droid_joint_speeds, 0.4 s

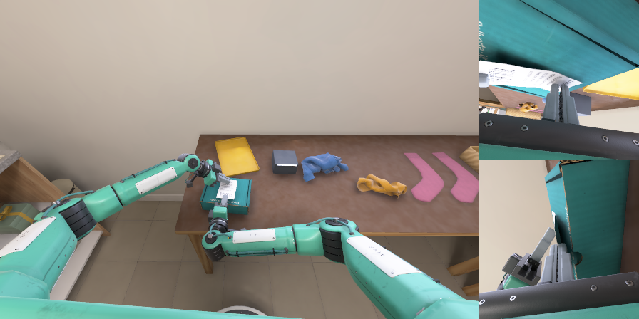R joints 46 4 -101 87 -32 -91 14, 562 92 86, 98 -3 -20, -20 1 -98, 0. L joints 50 35 -67 82 88 -47 -45, 661 94 86, 20 -67 -72, 96 28 0, 3. Torso joints 748. Base. Head 3 44. Camera 137 7 742, 71 4 -70, 6 -100 0

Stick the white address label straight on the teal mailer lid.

[0.00, 0.00, 0.00, 0.00, 0.00, 0.00, 0.00, 1.00, 0.00, -0.01, 0.00, -0.02, 0.00, 0.00, 0.00, 0.94, 0.000, 0.000, 0.000, 0.000, 0.00, 0.00]
